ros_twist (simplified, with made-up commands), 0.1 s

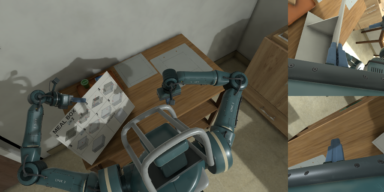R 372 -147 203, 1 0 -100, 0 100 0, 0. L 484 270 289, 10 -74 -67, -67 -55 51, 3. Base. Camera -112 76 1075, 54 -11 -83, -31 -95 -8

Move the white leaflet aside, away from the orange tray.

right_twist: {linear: {x: 0.000, y: 0.000, z: 0.000}, angular: {x: 0.00, y: 0.00, z: 0.00}}
right_gripper: {position: 0.000}
left_twist: {linear: {x: -0.083, y: 0.143, z: -0.011}, angular: {x: -0.07, y: 0.01, z: 0.72}}
left_gripper: {position: 0.000}
cmd_vel: {linear: {x: 0.000, y: 0.000}, angular: {z: 0.00}}
